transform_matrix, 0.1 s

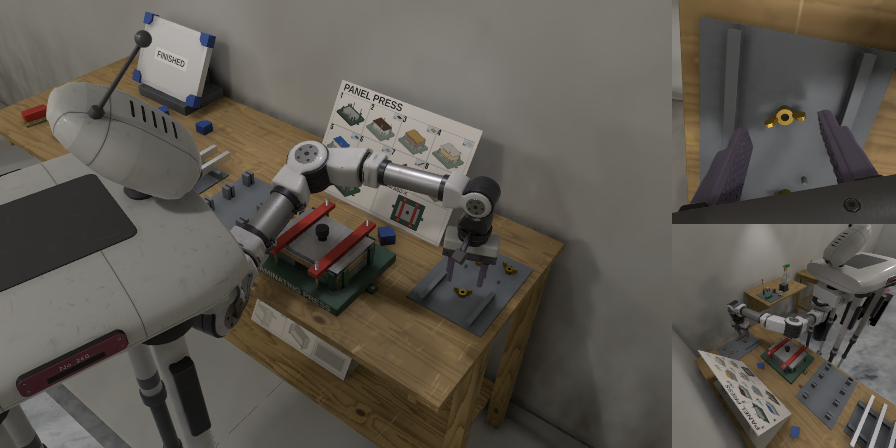R 754 -179 65, 0 1 -100, -61 79 1, 55. Base. Camera -38 -783 1029, 45 62 -65, 80 -59 -1
matrix: -0.792 -0.610 -0.004 0.754 -0.610 0.792 0.007 -0.179 -0.002 0.008 -1.000 0.065; gripper: 0.055
base: 0.000 0.000 0.000

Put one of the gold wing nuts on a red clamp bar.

matrix: -0.792 -0.610 -0.004 0.759 -0.610 0.792 0.007 -0.176 -0.002 0.008 -1.000 0.050
